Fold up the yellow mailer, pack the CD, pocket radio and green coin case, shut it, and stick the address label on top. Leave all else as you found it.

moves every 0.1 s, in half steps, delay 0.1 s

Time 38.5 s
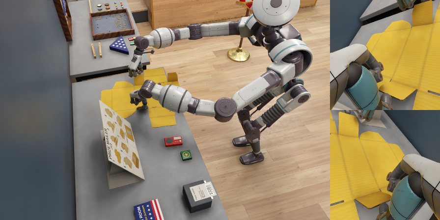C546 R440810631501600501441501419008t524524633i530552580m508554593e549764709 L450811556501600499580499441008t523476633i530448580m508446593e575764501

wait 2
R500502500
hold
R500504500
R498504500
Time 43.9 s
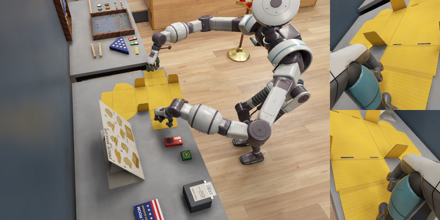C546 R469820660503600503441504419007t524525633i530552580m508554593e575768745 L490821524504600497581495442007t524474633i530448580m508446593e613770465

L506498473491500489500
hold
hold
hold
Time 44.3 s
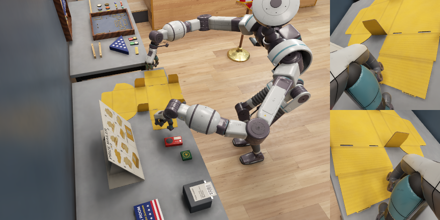C546 R468820666509599511442514420007t524525633i530552580m508554593e572765743 L492820519511599492580486442007t524475633i530448580m508446593e610766465

R500500500
hold
R500498500 L500502500
hold
L498502500
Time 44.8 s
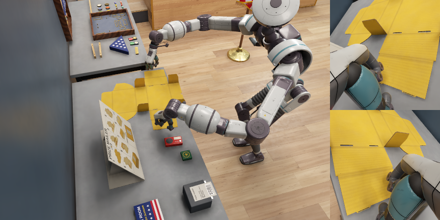C546 R468820666509599511442514420007t524525633i530552580m508554593e571765743 L492821519512599492580486442007t524475633i530448580m508446593e610766465

hold
hold
hold
R499524504 L497524506
R501546506 L494546511e495514509
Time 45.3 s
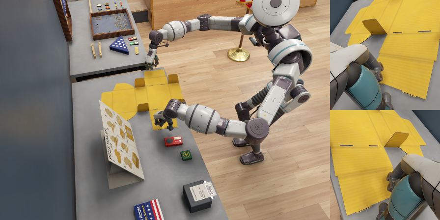C546 R468820666509599511442514420007t524525633i530552580m508554593e571765743 L491821519512599492580486442007t524475633i530448580m508446593e610767465

R501554506 L496554512
R499538504 L495536505
R500518502 L500520502
R500514500
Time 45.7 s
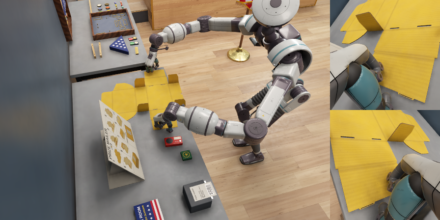C546 R468828667509599511442514420007t525525632i530552580m508554593e572767742 L490828520512599492580486442008t524475632i530448580m508446593e609769467

hold
hold
R501512492 L499512508
R502510484 L496512514
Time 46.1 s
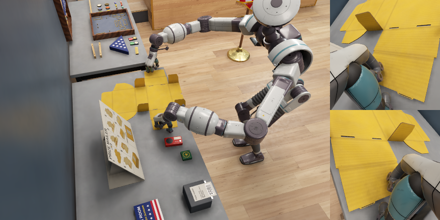C546 R468828667509599511442514420007t524526632i530552580m508554593e572768742 L491828520512599492580486442007t523475632i530448580m508446593e609769467

R503508480 L495510520
R500506482 L496508518
R500496488 L498498512
R501486492 L499488506
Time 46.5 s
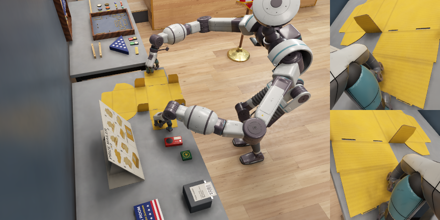C546 R469828664509599511442514420008t524525632i530552580m508554593e571768741 L490828523512599492580485442008t523475632i530448580m508446593e607770468

R501474494 L499476504
R501466492 L499464508
R502462488 L498462512
R502464484 L498464514
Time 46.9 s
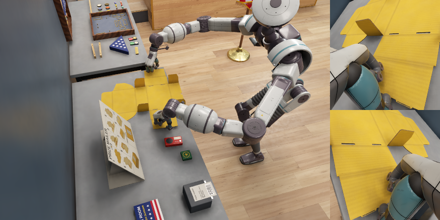C546 R469824663509599511442514420009t523524634i530552580m508554593e571767742 L490824524512599492580486442009t522476634i530448580m508446593e607768468

R502466482 L498468518500500500500
R503470480 L497470520e490484501
R502480484 L496480516
hold
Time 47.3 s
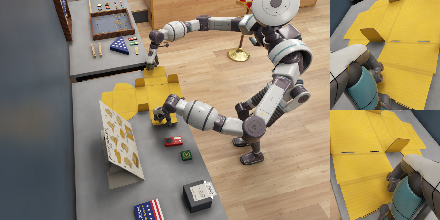C546 R469817661508599511442514420009t521524634i530552580m508554593e570765741 L490818526511599492580486442009t521476634i530448580m508446593e606766468

hold
hold
R503486480496500503500e500492502 L498486518503500504500
R504474468491500507500 L496472530507500509500
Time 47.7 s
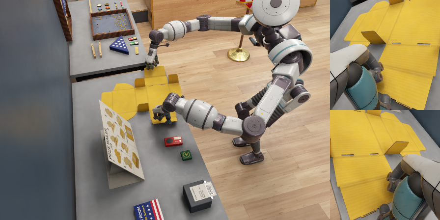C546 R469816660509599511442514420009t522524634i530552580m508554593e570765741 L489817527511599492580486442009t521476634i530448580m508446593e605765468

R505466462482500512500 L495466538512500518500
R506474469478502515500 L496474532517498522500
R505480474473502519500 L496482528519498527500
R505486478473500521500 L497486524521500527500
